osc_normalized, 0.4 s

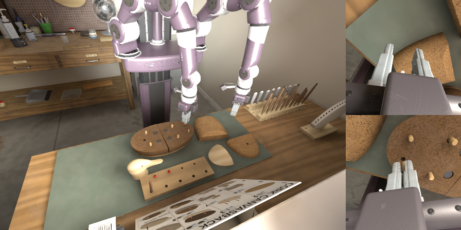R 363 10 110, 0 0 -100, 50 -87 0, 7. L 397 276 121, 0 0 -100, 70 -71 0, 33. Base. Camera 875 -285 644, -69 30 -65, 37 93 4

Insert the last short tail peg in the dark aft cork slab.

[-0.007, 0.004, -0.078, 0.000, 0.000, 0.000, 1.00, 0.000, 0.000, 0.000, 0.000, 0.000, 0.000, 0.30, 0.000, 0.000, 0.000]
